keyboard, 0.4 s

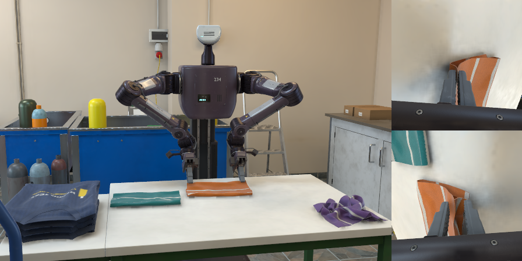R -23 519 1786, 9 77 -63, -12 64 76, 22. L 213 519 1821, 9 77 -63, 12 -64 -76, 3. Base. Camera 1349, 0 16 99, 100 0 0

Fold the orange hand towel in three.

R> a3 r26 w24 i8 j1 z8 L> a3 r26 w24 i8 j1 z27
